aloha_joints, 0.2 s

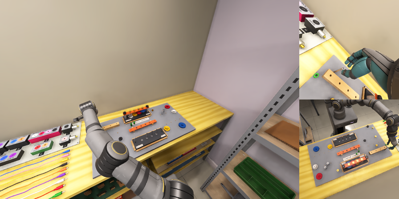R joints 130 -60 120 47 42 55 11, 639 258 110, 0 0 -100, 100 2 0, 18, tips 13 24 105, 20 55 105, 5 54 105. Torso joints 508. Base. Camera 21 122 625, 76 -35 -55, -42 -91 0
[2.268, -1.052, 2.089, 0.825, 0.735, 0.955, 0.199, 0.22, 0.013, 0.024, 0.105, 0.020, 0.055, 0.105, 0.005, 0.054, 0.105, 0.508, 0.000, 0.000, 0.000]

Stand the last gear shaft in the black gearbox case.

[2.260, -1.071, 2.098, 0.856, 0.746, 0.914, 0.191, 0.22, 0.013, 0.024, 0.105, 0.020, 0.055, 0.105, 0.005, 0.055, 0.106, 0.508, 0.000, 0.000, -0.001]
